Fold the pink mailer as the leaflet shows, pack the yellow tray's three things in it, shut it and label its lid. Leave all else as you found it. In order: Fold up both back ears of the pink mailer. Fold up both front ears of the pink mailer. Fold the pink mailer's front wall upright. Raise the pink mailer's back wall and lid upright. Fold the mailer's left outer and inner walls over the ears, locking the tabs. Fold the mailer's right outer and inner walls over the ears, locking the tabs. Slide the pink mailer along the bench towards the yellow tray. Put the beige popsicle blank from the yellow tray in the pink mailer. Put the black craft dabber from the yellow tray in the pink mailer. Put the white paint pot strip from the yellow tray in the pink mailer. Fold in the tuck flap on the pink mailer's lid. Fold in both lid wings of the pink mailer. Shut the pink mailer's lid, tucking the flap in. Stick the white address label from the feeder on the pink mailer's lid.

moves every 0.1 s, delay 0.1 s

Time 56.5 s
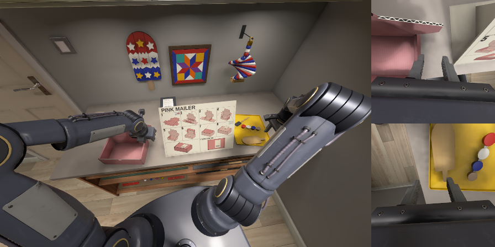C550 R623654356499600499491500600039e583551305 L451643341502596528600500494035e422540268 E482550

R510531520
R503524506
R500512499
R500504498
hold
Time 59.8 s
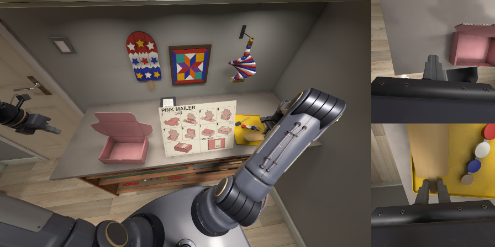C550 R626663361500600500488500599015e587558311 L353617334514596526599486500000e393552257 E482550

R501499499
hold
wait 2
R492490493
R482480486
R470468479500499500500
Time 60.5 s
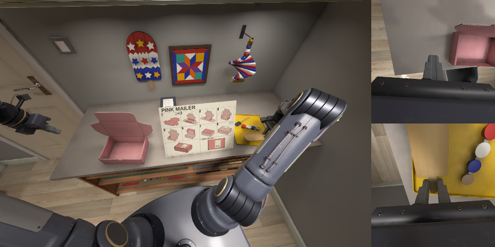C550 R624661360500600500488500599015e584554308 L353617334513596526599486500000e392552257 E482550

R460463474
R451466474
R444473477500500501500
R438482481
R435490485
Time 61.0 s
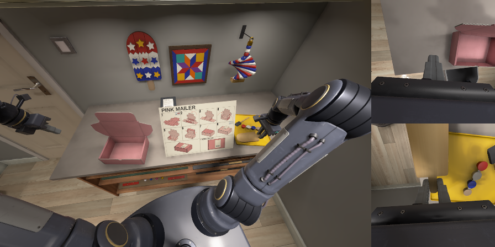C550 R596644347500600501487499599015e573538288 L353617334514596526599486500000e393552257 E482550

R433496488
R432498490499501501500
R432499490
R434499490500501501500
R434499490
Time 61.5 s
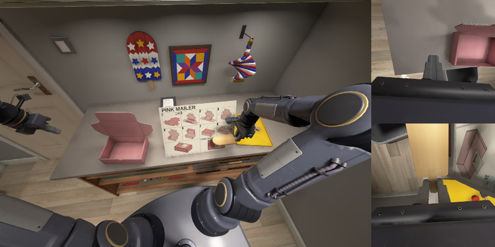C550 R560643341500600500488500599015e569535281 L353617334514596526599486500000e393552257 E482550

R433499490
R433499491500501500500
R433499491
R434499491500501501500
R434499490
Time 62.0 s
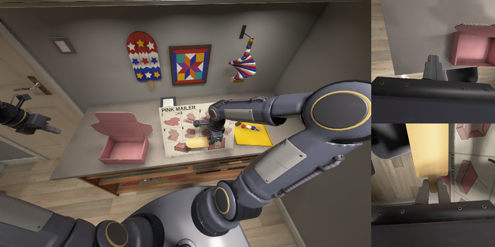C550 R527643337501600500489500599015e565536290 L353617334513596526599486500000e393552257 E482550

R434499491
R433499491500501501500
R433500492500502501500
R434501494
R433502496500502501500
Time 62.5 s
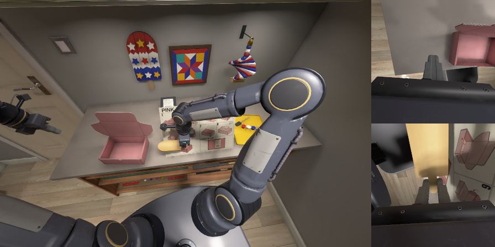C550 R491643332501600500491500600015e547540307 L353617334513596526599486500000e393552257 E482550

R433502497500502501500
R434503499500502501500
R433504500500503501500
R434505502500503501500
R434505502500503501500
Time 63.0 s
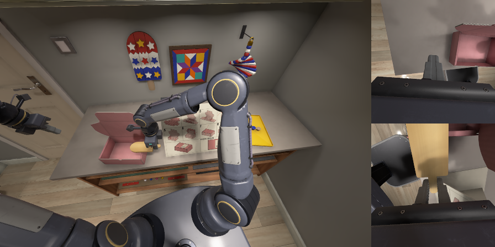C550 R455645331501600500496500600015e519550316 L353617334513596526599486500000e393552257 E482550

R438507503500503501500
R443511502500503501500
R465518502
R487522501
R499515502501500501500
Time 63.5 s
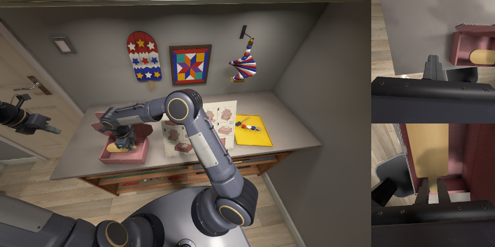C550 R428652332501600499500501600015e498563317 L353617334514596526599486500000e394552257 E482550

R502505501
hold
hold
hold
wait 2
R502499500
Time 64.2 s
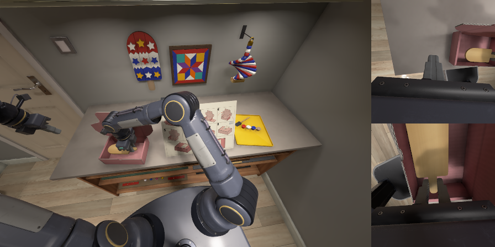C550 R428654332500600500500500600015e498563318 L353617334514596526599486500000e393552257 E482550

hold
hold
hold
R501510499
R500522499
R501532500
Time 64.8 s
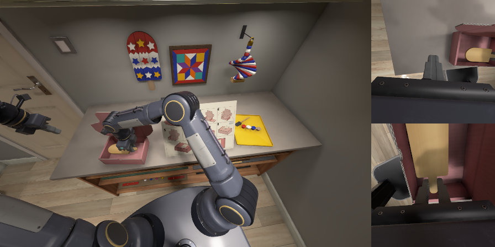C550 R428659332500600500500500600015e497565318 L353617334514596526599486500000e393552257 E482550

R501536500
R501530500
R501522499500500500510
R501510499
hold
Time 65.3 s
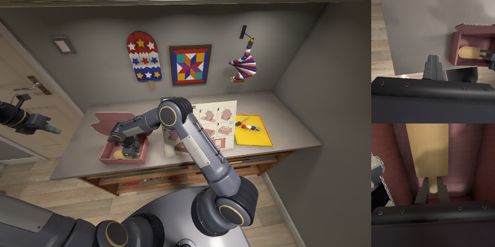C550 R428673332501600500500500600016e492572320 L353617334514596526599486500000e394552257 E482550

R502499500
hold
hold
hold
R501485499
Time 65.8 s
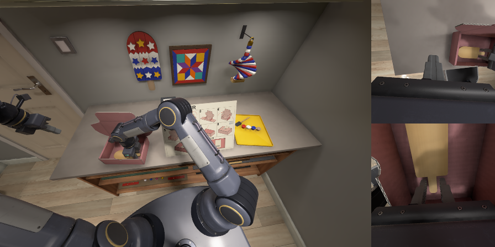C550 R428673332501600500500500600025e493572320 L353617334514596526599486500000e393552257 E482550

R501469499
R503452499
R509444498
R530454497500499500500
R553470495500498500500
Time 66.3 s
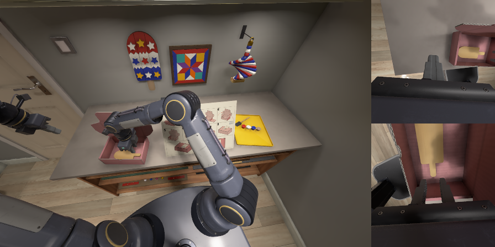C550 R433651332500600500499500600025e503559317 L353617334514596526599486500000e394552257 E482550

R565483494500497500500e555469499
R568489494500497500500
R570491494500497500500
R569492495499496500500
R568492497499496499500
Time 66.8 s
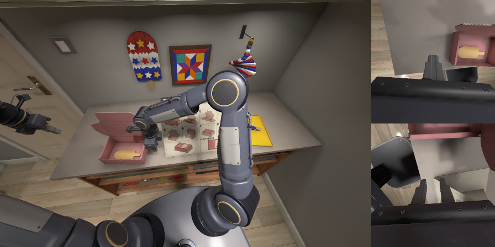C550 R469644329499600500493500600025e533544313 L353617334514596526599486500000e393552257 E482550

R569493500500497499500
R568494503500497500500
R569495506500496500500
R570496508500496499500
R569497510500496499500
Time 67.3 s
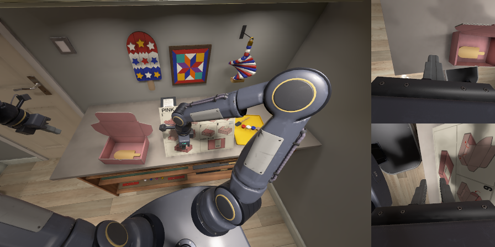C550 R505641332499600501487499599025e559537297 L353617334514596526599486500000e393552257 E482550

R567497511499496500500 L501499499
R568496511500496500500
R568496510500496499500
R567496510500496499500
R568496512500496499500
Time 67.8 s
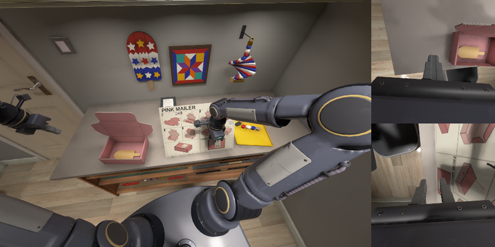C550 R544639338499600500479500598025e569535280 L353617334514596526599486500000e393552257 E482550

R569496512500496499500
R568497512500496499500
R569497513501496500500
R567499517501495500500
R563503524500494499500
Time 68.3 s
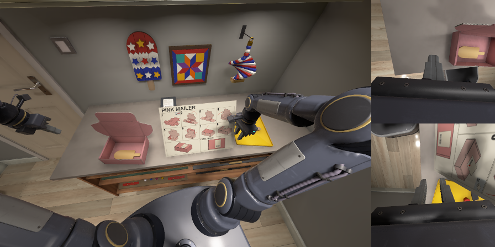C550 R580638347499600500471500596025e570536281 L353617334514596526599486500000e393552257 E482550

R555509535500493499500
R545514546500492499500
R532519554500491499500
R523523560501491499500
R516525562501491500500
